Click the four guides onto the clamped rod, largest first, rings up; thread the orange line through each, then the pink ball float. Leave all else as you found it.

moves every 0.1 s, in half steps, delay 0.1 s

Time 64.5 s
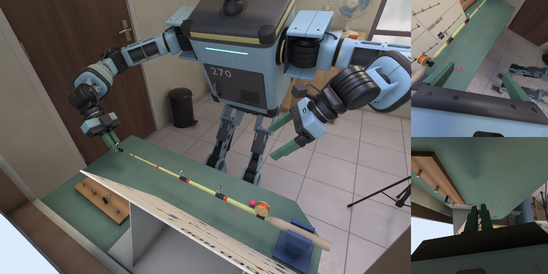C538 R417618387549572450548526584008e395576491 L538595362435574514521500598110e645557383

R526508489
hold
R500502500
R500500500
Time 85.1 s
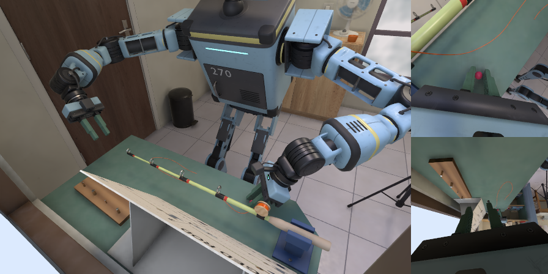C538 R406604391551569449553521582032e392565495 L523638346447585504507500600017e624575366

hold
hold
hold
L496478502500500500496
L488460507
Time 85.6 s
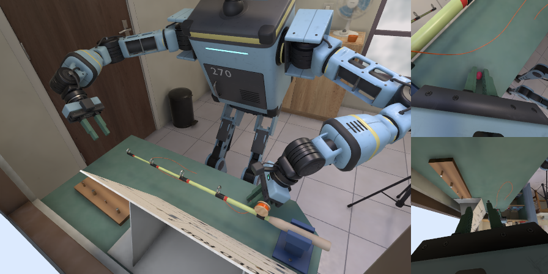C538 R406604391551569449553521582032e392565495 L523638346447585504507500600014e624575366

L466466523500498500500
L440484542500496500500
L421494556500496500500
L413498560500496500500
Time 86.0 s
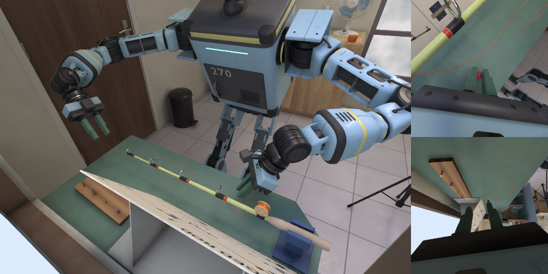C538 R406604391551569449553521582032e392565495 L514632352447585503505500600013e620575364

L410500561499496502500e422524473
L412502562499496502500
L412500562500496500500
L412502562500496500500
